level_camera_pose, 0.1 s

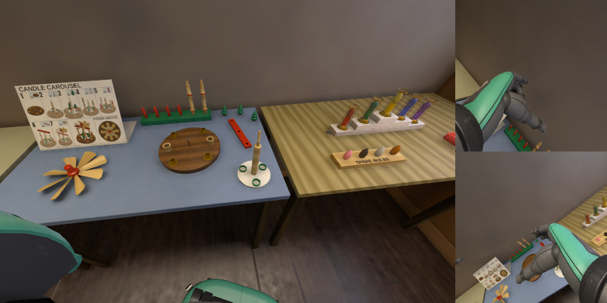R 139 -50 246, -83 35 43, 50 11 86, 96, tips 15 -12 123, 21 106 124, 4 106 125, -13 107 122, -28 104 102. L -319 -83 441, 29 30 91, 89 25 -37, 72, tips 15 12 123, 15 -106 124, 6 -44 74, -10 -40 67, -22 -39 60. Base. Head 15 41. Camera 539, -2 72 69, 100 3 0
R535487312417535543550511586096t500500500i500500500m500500500r500500500l500500500 L420479360529530591589525463072t500500500i500500500m500500500r500500500l500500500 B500500500 E500500

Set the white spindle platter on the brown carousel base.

L422481360531532590589524461067t500495501i500505501l500501501
